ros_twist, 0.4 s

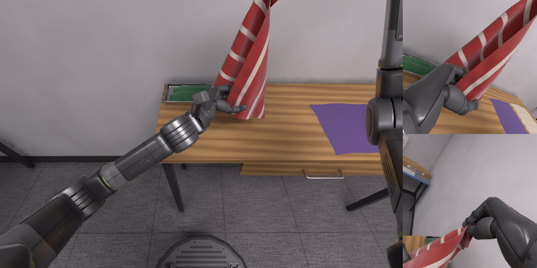R 565 -129 1272, 28 50 -82, 39 72 57, 0, tips 12 42 124, 22 47 125, 4 51 126, -12 47 122, -27 49 109. L 490 -115 1021, 23 -94 -27, -97 -21 -10, 36, tips 15 -22 124, 21 -73 125, 4 -72 125, -13 -73 122, -28 -75 109. Base. Head 0 50. Camera 88 -1 1379, 61 0 -79, 0 -100 0

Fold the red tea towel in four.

right_twist: {linear: {x: 0.000, y: 0.001, z: 0.000}, angular: {x: 0.00, y: 0.00, z: 0.00}}
right_gripper: {position: 0.000}
right_thumb: {thumb_x: 0.000, thumb_y: 0.000, thumb_z: 0.000}
right_index: {index_x: 0.000, index_y: 0.000, index_z: 0.000}
right_middle: {middle_x: 0.000, middle_y: 0.000, middle_z: 0.000}
right_ring: {ring_x: 0.000, ring_y: 0.000, ring_z: 0.000}
right_little: {little_x: 0.000, little_y: 0.000, little_z: 0.000}
left_twist: {linear: {x: -0.001, y: 0.008, z: -0.029}, angular: {x: 0.00, y: 0.00, z: 0.00}}
left_gripper: {position: 0.036}
left_thumb: {thumb_x: 0.000, thumb_y: 0.000, thumb_z: 0.000}
left_index: {index_x: 0.000, index_y: 0.000, index_z: 0.000}
left_middle: {middle_x: 0.000, middle_y: 0.000, middle_z: 0.000}
left_ring: {ring_x: 0.000, ring_y: 0.000, ring_z: 0.000}
left_little: {little_x: 0.000, little_y: 0.000, little_z: 0.000}
cmd_vel: {linear: {x: 0.000, y: 0.000}, angular: {z: 0.000}}
head: {pan: 0.00, tilt: 0.00}
